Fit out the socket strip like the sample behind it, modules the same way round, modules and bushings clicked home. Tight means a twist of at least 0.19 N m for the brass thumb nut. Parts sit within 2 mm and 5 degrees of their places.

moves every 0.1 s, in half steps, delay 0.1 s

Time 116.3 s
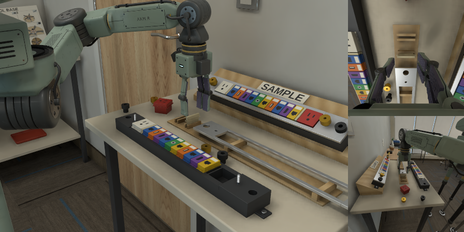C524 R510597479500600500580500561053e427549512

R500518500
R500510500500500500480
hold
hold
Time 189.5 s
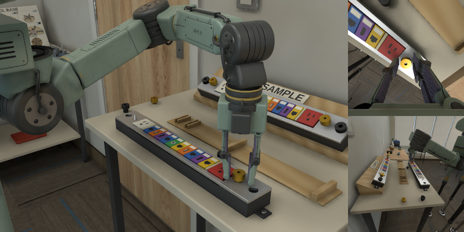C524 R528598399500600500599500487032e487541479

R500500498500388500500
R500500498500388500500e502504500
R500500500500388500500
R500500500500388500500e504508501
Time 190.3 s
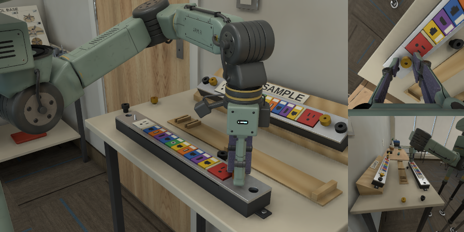C524 R528598399500600500507500600032e487540479

hold
R500498502500496500500
hold
hold
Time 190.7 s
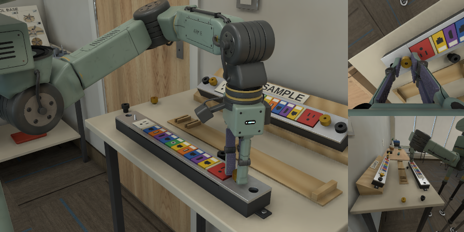C524 R528598399500600500487500599023e487541479

hold
hold
R500498502500508500500
R500498502500546500500
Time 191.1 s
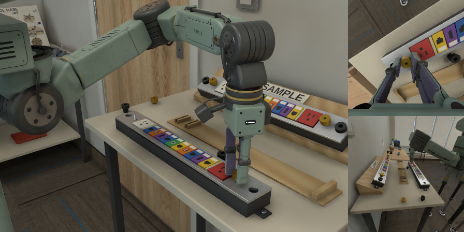C524 R528598399500600500489500599022e487541479

R500498502500588500500
R502498502500610500500e513536501
R502500500500616498500
R500500502502618498500e510530500
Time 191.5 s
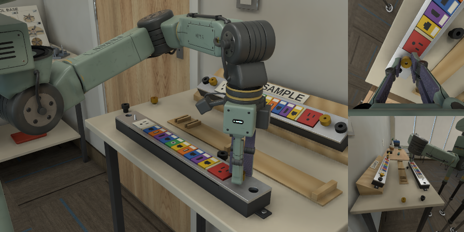C524 R528598398500600500545500589023e489547480

R500500502500616500500
R502500502502616500500e510528498
R502500500500618500500e502500498
R500500502500616500500e498494500
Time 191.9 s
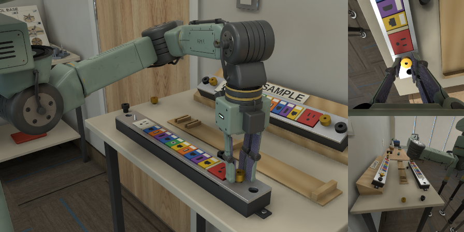C524 R528598399500600500598500518023e491553480

R502500502500616498500e502508500
R502500500500614498500e498496500
R500500500500616500500e498492500
R502500502500616500500
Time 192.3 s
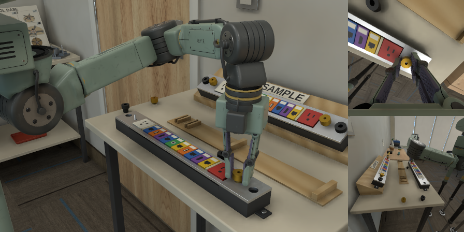C524 R528598399500600500580500440023e491552480

R502500500500614500500e498498502
R500500500500614498500e496490501
R498500500500618498500e500504500
R500500500500616500500e498500502
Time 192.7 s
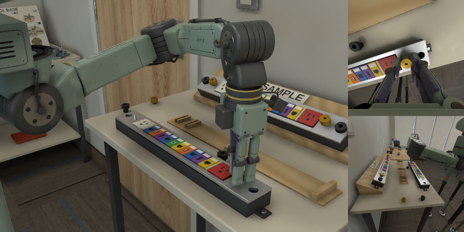C524 R528598399500600500522500402023e491552480

R502500500500608500500e498492500
R500500502500572500500
R498500502
hold
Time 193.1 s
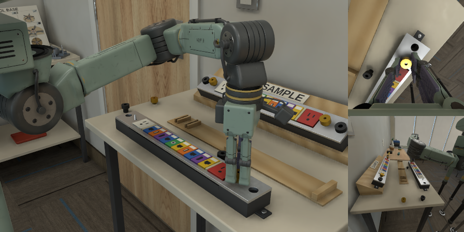C524 R528598399500600500462500408022e491552480

hold
R500500502500500500510
hold
hold
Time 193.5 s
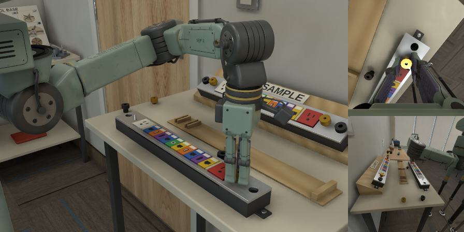C524 R528598399500600500461500408025e491553480

hold
R500500498500476500500
R500498500500432500500e494478499
R498498500500400500500
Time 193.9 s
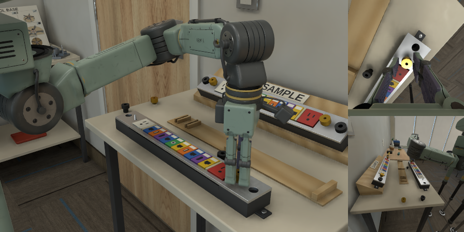C524 R528598399500600500473500404032e491552480

R498500500500388500500e489466498
R500500500500390500500e489466498
R500500500500386500500e487460497
R500500500498388500500
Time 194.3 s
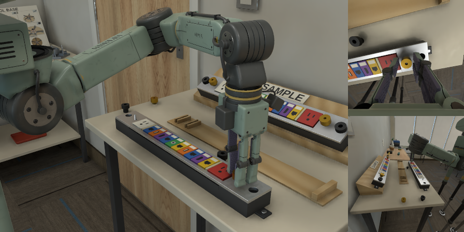C524 R528598399500600500550500413032e489545480

R500500500498388500500
R500500500500390500500e498492498
R500500498500386500500
R500500498500388500500e504506499
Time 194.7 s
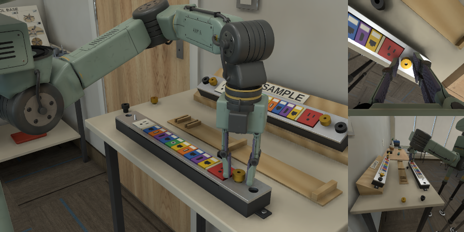C524 R528598399500600500599500487032e487540479

R500498500500388500500
R500500500498388500500e502508502
R500500500500386500500
R500500500500388500500e500500500
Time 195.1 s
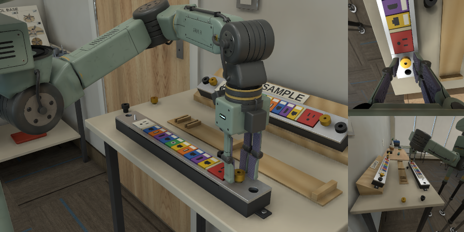C524 R528598399500600500577500563032e487541479

R500500500500388500500e502504500
R500500500498386500500
R500500500500388500500e502504500
R500500500500412500480
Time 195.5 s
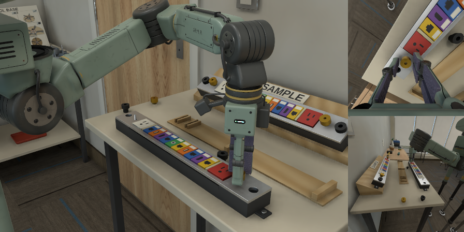C524 R528598399500600500517500598032e487540479

R502500498500456500500
hold
R500500500
R500500500500500500500
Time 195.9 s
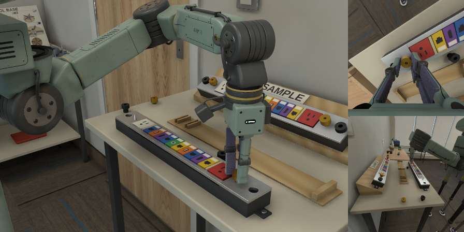C524 R528598399500600500488500599023e487541479

hold
hold
hold
hold
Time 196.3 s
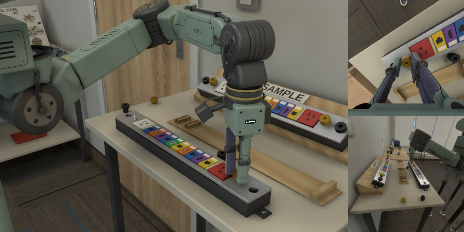C524 R528598399500600500488500599022e487541479

hold
R498500502500524500500
R498500502500568500500
R500500502500602500500
